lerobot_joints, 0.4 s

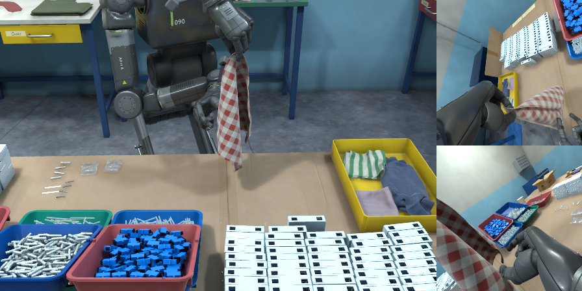R joints 18 7 -60 106 113 104 -29, 450 -84 163, 97 0 -25, 3 -100 9, 19, tips 15 23 124, 15 71 126, 6 43 74, -10 40 66, -21 39 59. L joints 116 -10 -97 59 83 -103 68, 508 -57 379, -20 31 -93, -97 -21 13, 0, tips 15 -40 123, 16 -54 124, 7 -45 63, -10 -43 56, -22 -42 51. Torso joints 298. Base. Camera 1482 -571 808, -76 36 -53, 43 90 -1
{"right_j1.pos": 18.3, "right_j2.pos": 6.7, "right_j3.pos": -60.1, "right_j4.pos": 105.9, "right_j5.pos": 112.9, "right_j6.pos": 103.5, "right_j7.pos": -29.2, "right_grip.pos": 20, "right_thumb_x.pos": 14.9, "right_thumb_y.pos": 23.0, "right_thumb_z.pos": 124.5, "right_index_x.pos": 15.1, "right_index_y.pos": 70.6, "right_index_z.pos": 125.5, "right_middle_x.pos": 6.4, "right_middle_y.pos": 43.4, "right_middle_z.pos": 74.3, "right_ring_x.pos": -9.9, "right_ring_y.pos": 40.3, "right_ring_z.pos": 65.8, "right_little_x.pos": -21.3, "right_little_y.pos": 39.3, "right_little_z.pos": 59.1, "left_j1.pos": 116.4, "left_j2.pos": -9.8, "left_j3.pos": -97.2, "left_j4.pos": 59.2, "left_j5.pos": 82.9, "left_j6.pos": -103.4, "left_j7.pos": 67.5, "left_grip.pos": 0, "left_thumb_x.pos": 15.5, "left_thumb_y.pos": -40.1, "left_thumb_z.pos": 123.0, "left_index_x.pos": 16.5, "left_index_y.pos": -54.3, "left_index_z.pos": 124.0, "left_middle_x.pos": 6.6, "left_middle_y.pos": -45.3, "left_middle_z.pos": 63.1, "left_ring_x.pos": -10.4, "left_ring_y.pos": -42.6, "left_ring_z.pos": 56.1, "left_little_x.pos": -21.9, "left_little_y.pos": -42.0, "left_little_z.pos": 50.7, "t1.pos": 298.2, "forward.pos": 0.0, "left.pos": 0.0, "turn_left.pos": 0.0}

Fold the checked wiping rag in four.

{"right_j1.pos": 20.2, "right_j2.pos": 4.5, "right_j3.pos": -57.2, "right_j4.pos": 100.7, "right_j5.pos": 113.7, "right_j6.pos": 102.9, "right_j7.pos": -26.6, "right_grip.pos": 20, "right_thumb_x.pos": 14.9, "right_thumb_y.pos": 23.1, "right_thumb_z.pos": 124.5, "right_index_x.pos": 15.0, "right_index_y.pos": 70.0, "right_index_z.pos": 125.4, "right_middle_x.pos": 6.2, "right_middle_y.pos": 43.7, "right_middle_z.pos": 74.4, "right_ring_x.pos": -10.0, "right_ring_y.pos": 40.0, "right_ring_z.pos": 64.9, "right_little_x.pos": -21.6, "right_little_y.pos": 39.6, "right_little_z.pos": 58.5, "left_j1.pos": 116.4, "left_j2.pos": -9.8, "left_j3.pos": -97.2, "left_j4.pos": 59.2, "left_j5.pos": 82.9, "left_j6.pos": -103.4, "left_j7.pos": 67.5, "left_grip.pos": 0, "left_thumb_x.pos": 15.8, "left_thumb_y.pos": -48.6, "left_thumb_z.pos": 120.0, "left_index_x.pos": 17.8, "left_index_y.pos": -46.0, "left_index_z.pos": 120.9, "left_middle_x.pos": 6.6, "left_middle_y.pos": -45.3, "left_middle_z.pos": 63.0, "left_ring_x.pos": -10.7, "left_ring_y.pos": -42.6, "left_ring_z.pos": 56.0, "left_little_x.pos": -21.5, "left_little_y.pos": -42.0, "left_little_z.pos": 50.6, "t1.pos": 298.2, "forward.pos": 0.0, "left.pos": 0.0, "turn_left.pos": 0.0}
